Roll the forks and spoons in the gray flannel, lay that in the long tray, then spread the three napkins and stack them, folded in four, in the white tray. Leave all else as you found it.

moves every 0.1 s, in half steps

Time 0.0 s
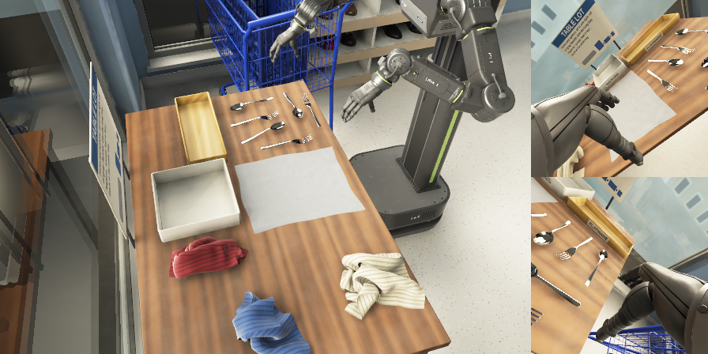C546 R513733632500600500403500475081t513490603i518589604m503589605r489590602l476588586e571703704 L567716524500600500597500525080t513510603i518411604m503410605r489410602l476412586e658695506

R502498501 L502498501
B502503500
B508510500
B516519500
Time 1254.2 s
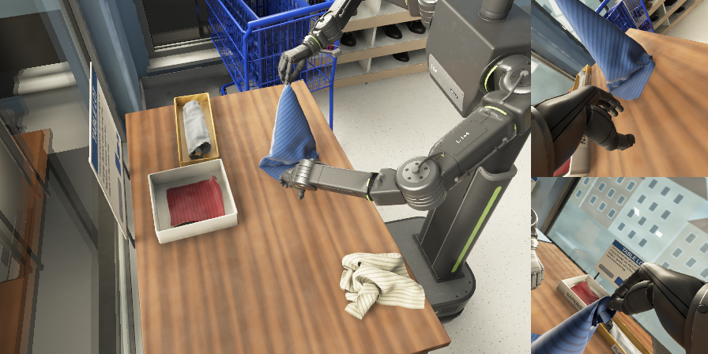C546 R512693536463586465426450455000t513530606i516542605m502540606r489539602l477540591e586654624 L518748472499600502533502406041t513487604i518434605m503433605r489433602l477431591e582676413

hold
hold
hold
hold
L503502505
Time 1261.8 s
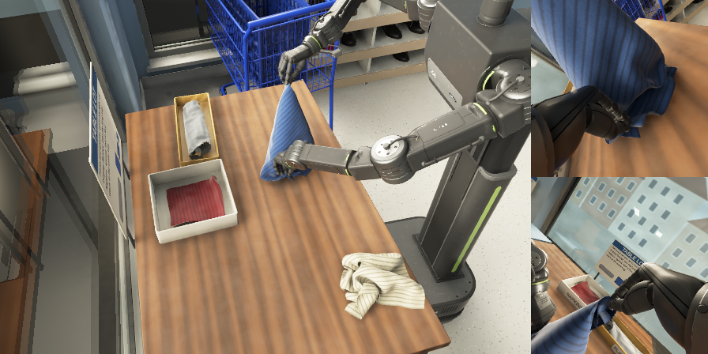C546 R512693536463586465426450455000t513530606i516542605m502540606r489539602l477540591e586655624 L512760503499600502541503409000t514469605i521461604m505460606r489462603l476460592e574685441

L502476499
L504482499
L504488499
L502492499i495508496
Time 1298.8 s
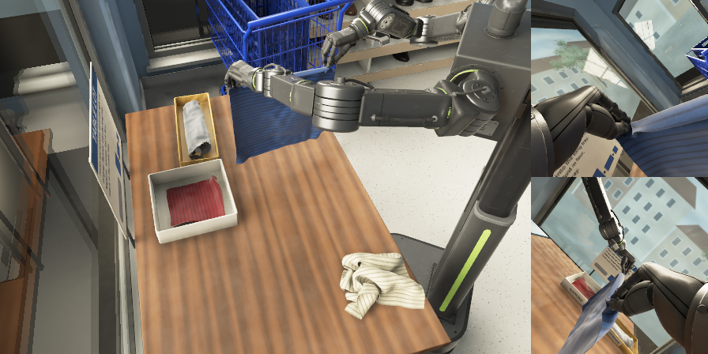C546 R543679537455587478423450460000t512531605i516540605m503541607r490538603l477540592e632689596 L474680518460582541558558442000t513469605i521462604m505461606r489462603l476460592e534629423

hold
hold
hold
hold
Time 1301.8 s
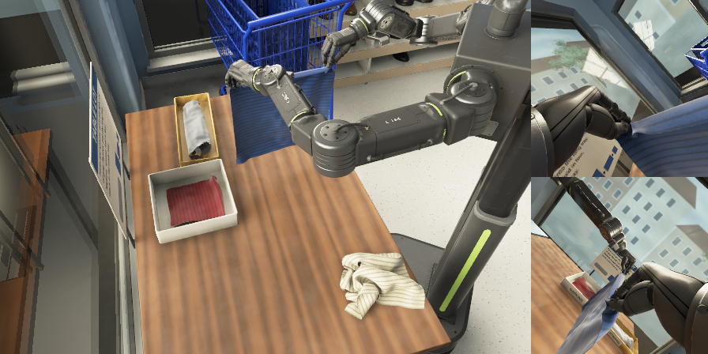C546 R543679537455587478423450460000t512531605i516540605m503541607r490538603l477540592e632689596 L475680518460582541558557442000t513469605i521462604m505461606r489462603l476460592e533651417

Le511588506
Le514590514
R503500501 L500500500e514580518
R502502506 L499502503e509554518
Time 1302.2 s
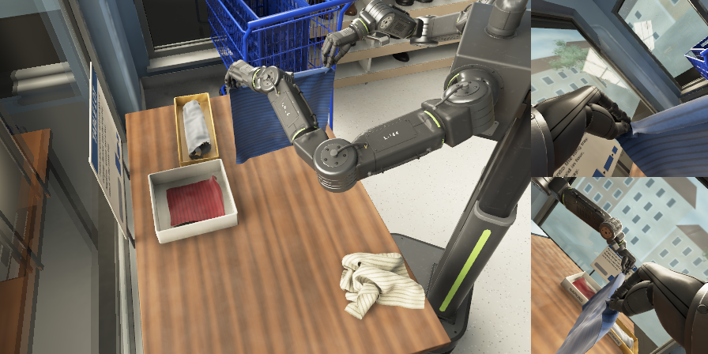C546 R543680537455587478423450460000t512531605i516540605m503541607r490538603l477540592e632689596 L474680518460582541558557442000t513469605i521462604m505461606r489462603l476460592e536665418

R500506511 L497506508e503530518
R498510518 L496508517
R497514525 L495512526
R495518532 L493514533
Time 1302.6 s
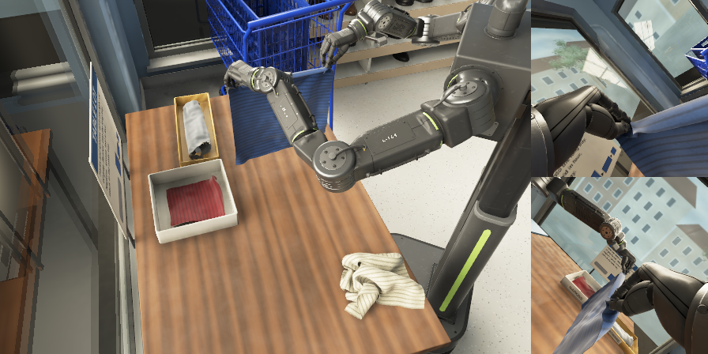C546 R542681540455587478423450460000t512531605i516540605m503541607r490538603l477540592e634689597 L473682521460582541558558442000t513469605i521462604m505461606r489462603l476460592e536670421

R495522536 L491516538500500500500
R494524539 L492516540
R494524539 L489516539
R492524540 L489518539
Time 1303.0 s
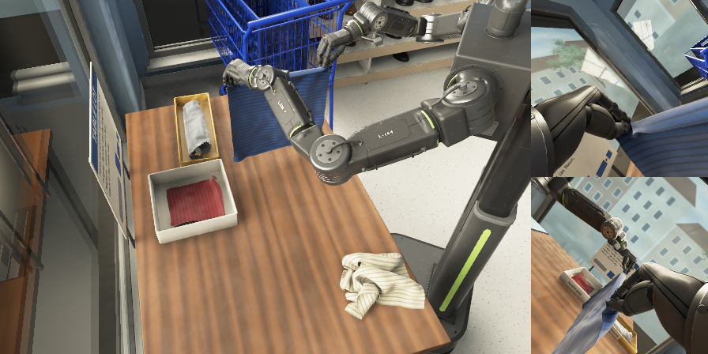C546 R540686546455587478423450460000t512531605i516540605m503541607r490538602l477540592e638688598 L472685528460582541558557442000t513469605i521462604m505461606r489462603l476460592e535671428

R492522535 L490518536
R495522530 L492518529
R499522520 L496518519
R502522506 L500518506
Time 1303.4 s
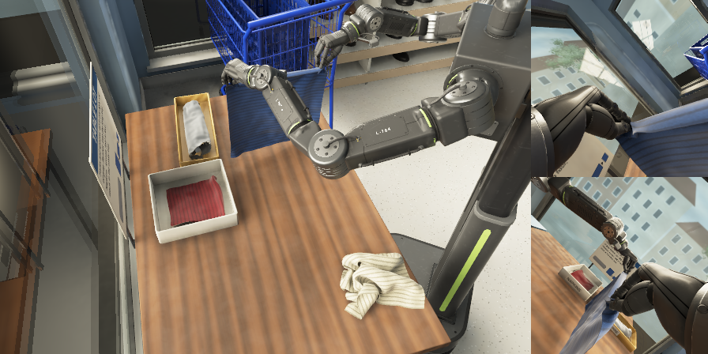C546 R539689551455587478423450460000t512531605i516540605m503541607r490538603l477540592e640688599 L470688533460582541558557442000t513469605i521462604m505461606r489462603l476460592e535673434

R506522493 L503520492
R506520483 L505520481
R510520475 L508520471
R511520468 L509520467
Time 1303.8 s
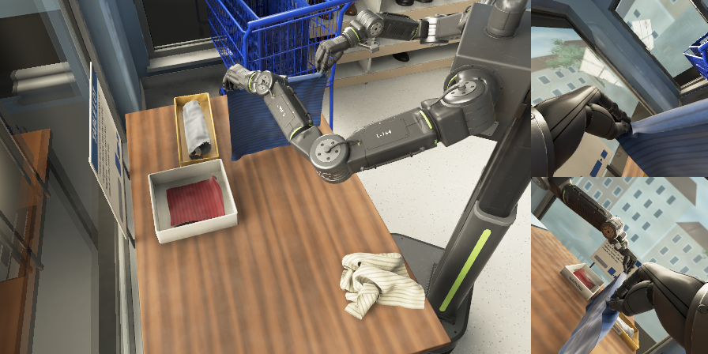C546 R540693548455587478423450460000t512531605i516540605m503541607r490538603l477540592e641690598 L471692530460582541558557442000t513469605i521462604m505461606r489462603l476460592e536675432

R512520465 L509518462
R513518461 L511516461
R514516458 L511514457
R515512456 L512514454
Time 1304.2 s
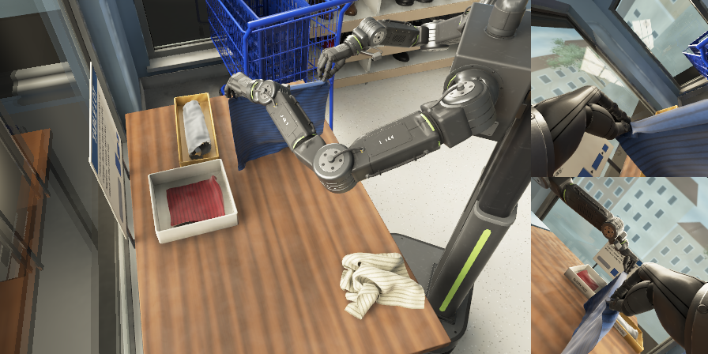C546 R541696542455587478423450460000t512531605i516540605m503541607r490538603l477540592e641693595 L472695524460582541558558442000t513469605i521462604m505461606r489462603l476460592e537677426

R515512456 L513512452
R516510453 L513512450
R516512453 L515510451
R516512453 L515512451
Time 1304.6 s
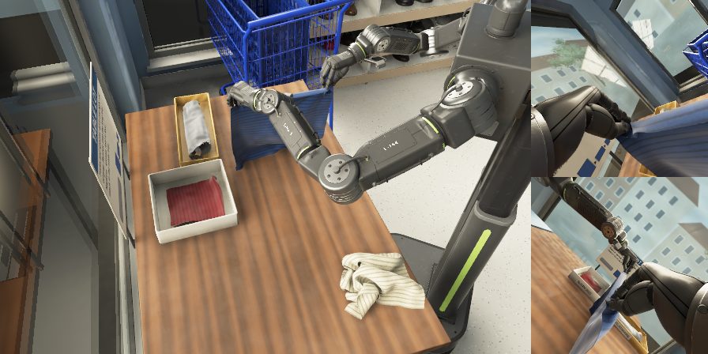C546 R543698534455587478423450460000t512531605i516540605m503541607r490538603l477540592e640698592 L474697516460582541558558442000t513469605i521462604m505461606r489462603l476460592e540678419

R516512453 L513512452
R516510453 L513512452
R516512453 L513512452
R516514453 L513514452
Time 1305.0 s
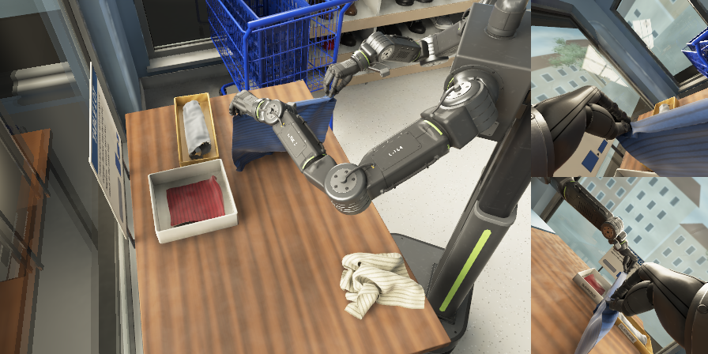C546 R545700527455587478423450460000t512531605i516540605m503541607r490538603l477540592e639702587 L476699509460582541558558442000t513469605i521462604m505461606r489462603l476460592e542678412

R516520453 L513518452
R515526451 L515526451
R515532451501498497500 L515532451499498498500
R516536453500498496500 L515538451
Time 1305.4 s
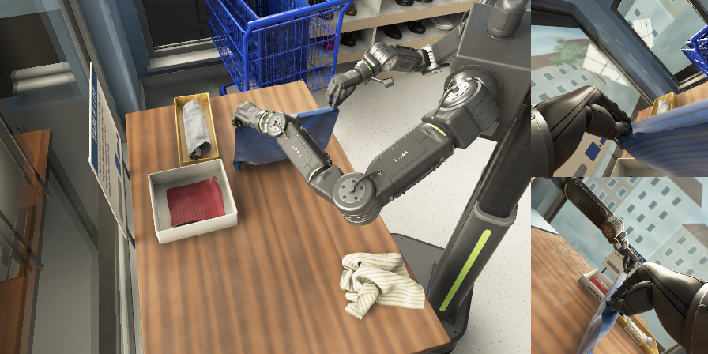C546 R547705519456587478423451459000t512531605i516540605m503541607r490538603l477540592e639707581 L478704501460582541558557442000t513469605i521462604m505461606r489462603l476460592e546678405

R516540453 L513542452
R516542453500500496500 L513544452497498499500
R518542452500498496500 L513544452
R518542452 L515542451
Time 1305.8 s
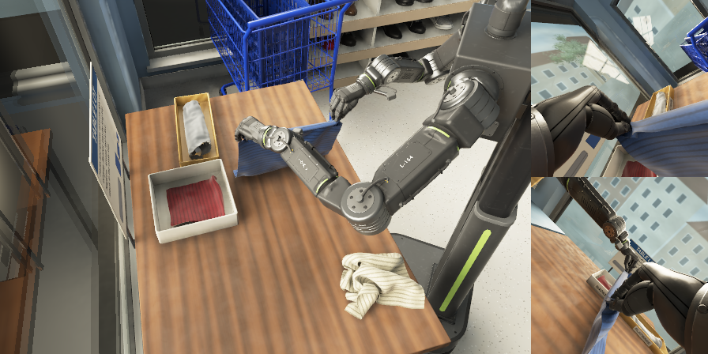C546 R549712511458588478422453458000t512531605i516540605m503541607r490538603l477540592e640711575 L480711493460583540559556442000t513469605i521462604m505461606r489462603l476460592e550680399

R516542453500498496500 L515544451e525502471
R516544453 L515542451497498499500
R516544453500500496500 L515544451
R516544453500500496500 L515544451
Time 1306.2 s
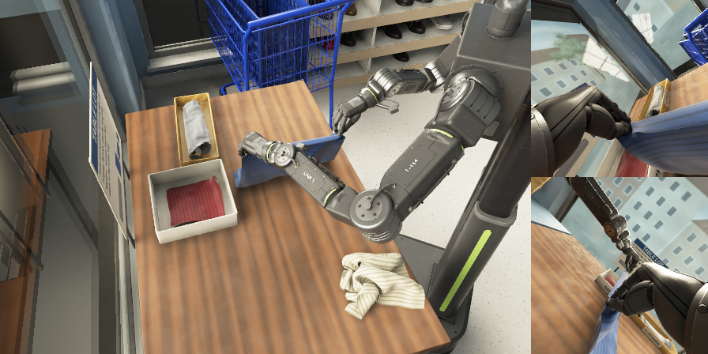C546 R551719503460589477422454458000t512531605i516540605m503541607r490538603l477540592e642715569 L482718485461583539560555442000t513469605i521462604m505461606r489462603l476460592e555680394

R516542453500498494500 L514542454500498500500
R516542453 L514544454499498498500
R518542452499498496500 L513544452497496499500
R518544452499498496500 L513544452
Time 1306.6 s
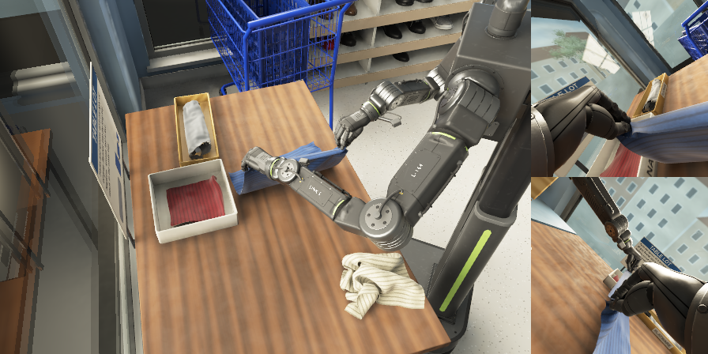C546 R553726495463590477421456457000t512531605i516540605m503541607r490538603l477540592e643718562 L484726477461584538561555443000t513469605i521462604m505461606r489462603l476460592e560682391

R518544452500498496500 L515542451
R516542453500498496500 L516542453499498498500
R516542453500500496500 L513542452
R516542453500500496500 L513544452497498499500
